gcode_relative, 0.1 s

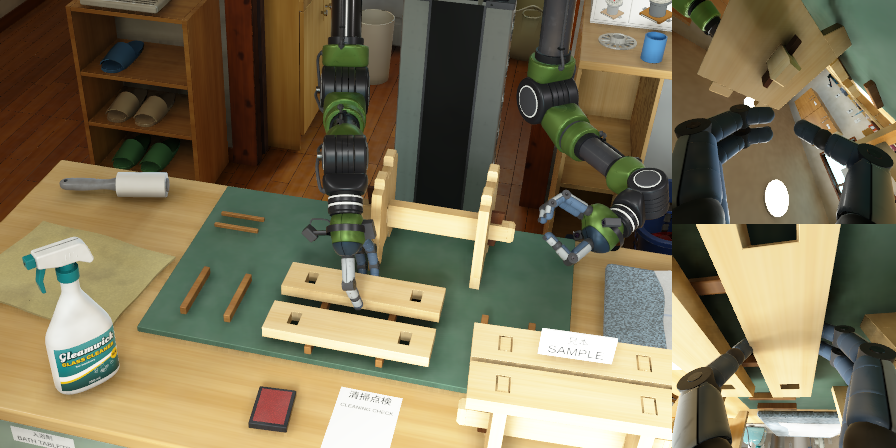R 661 -45 46, 6 26 -96, -100 1 -6, 66, tips 0 -41 145, 12 42 146, -12 42 147. L 502 245 124, 41 -90 14, 75 25 -61, 19, tips 0 19 129, 12 -18 130, -12 -18 130. Base. Camera 1877 193 1058, -79 -19 -58, -24 97 2

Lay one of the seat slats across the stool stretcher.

T1 G91 G1 X-0.2 Y2.8 Z7.1 A0.0 B0.0 C0.0 S51.1
T2 G91 G1 X0.0 Y0.0 Z0.0 A0.0 B0.0 C0.0 S19.7
